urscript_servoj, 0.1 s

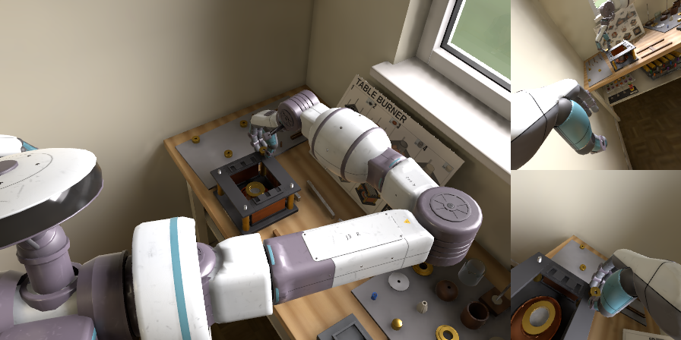R joints 98 90 -77 117 85 -49 6, 609 -456 134, 0 1 -100, 92 39 0, 17, tips 21 40 153, 34 78 154, 9 77 154. L joints 121 75 -83 137 97 -60 4, 500 178 255, 1 0 -100, -50 86 -1, 58, tips 21 -19 153, 30 -97 154, 6 -97 155. Torso joints 451. Base. Camera -311 -256 1100, 65 -12 -75, -19 -98 0
servoj([1.7029, 1.5748, -1.3354, 2.0443, 1.4811, -0.8483, 0.0976]) # right
rq_move(219) # right
set_thumb([0.021, 0.040, 0.153]) # right
set_index([0.034, 0.078, 0.154]) # right
set_middle([0.009, 0.077, 0.154]) # right
servoj([2.1185, 1.3012, -1.4441, 2.3897, 1.7012, -1.0471, 0.0662]) # left
rq_move(131) # left
set_thumb([0.021, -0.019, 0.153]) # left
set_index([0.030, -0.097, 0.154]) # left
set_middle([0.006, -0.097, 0.155]) # left
set_torso([0.451])
set_base([0.000, 0.000, 0.0000])

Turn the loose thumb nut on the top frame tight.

servoj([1.6856, 1.5740, -1.3216, 2.1294, 1.1791, -0.9274, 0.5995]) # right
rq_move(251) # right
set_thumb([0.022, 0.050, 0.150]) # right
set_index([0.033, 0.072, 0.152]) # right
set_middle([0.009, 0.074, 0.153]) # right
set_thumb([0.022, -0.019, 0.153]) # left
set_index([0.030, -0.098, 0.155]) # left
set_middle([0.006, -0.097, 0.154]) # left
set_base([0.000, 0.000, 0.0001])
